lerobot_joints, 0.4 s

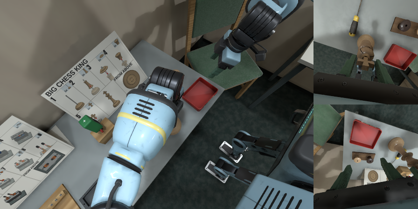R joints 112 34 -84 127 -103 86 -115, 413 -72 255, 30 17 -94, -47 88 1, 76. L joints -52 141 71 114 100 -78 -102, 434 165 223, 0 1 -100, 11 -99 -1, 51. Torso joints 456. Base. Camera 297 295 762, 33 -21 -92, -75 -65 -12
{"right_j1.pos": 112.1, "right_j2.pos": 34.2, "right_j3.pos": -84.4, "right_j4.pos": 127.3, "right_j5.pos": -103.1, "right_j6.pos": 85.6, "right_j7.pos": -114.5, "right_grip.pos": 69, "left_j1.pos": -51.6, "left_j2.pos": 140.7, "left_j3.pos": 71.4, "left_j4.pos": 114.4, "left_j5.pos": 99.7, "left_j6.pos": -78.5, "left_j7.pos": -101.8, "left_grip.pos": 46, "t1.pos": 456.0, "forward.pos": 0.0, "left.pos": 0.0, "turn_left.pos": 0.0}

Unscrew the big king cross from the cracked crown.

{"right_j1.pos": 112.1, "right_j2.pos": 34.2, "right_j3.pos": -84.4, "right_j4.pos": 127.3, "right_j5.pos": -103.1, "right_j6.pos": 85.5, "right_j7.pos": -114.6, "right_grip.pos": 69, "left_j1.pos": -51.6, "left_j2.pos": 140.8, "left_j3.pos": 71.4, "left_j4.pos": 114.4, "left_j5.pos": 99.7, "left_j6.pos": -78.4, "left_j7.pos": -101.7, "left_grip.pos": 19, "t1.pos": 455.9, "forward.pos": 0.0, "left.pos": -0.1, "turn_left.pos": 0.0}
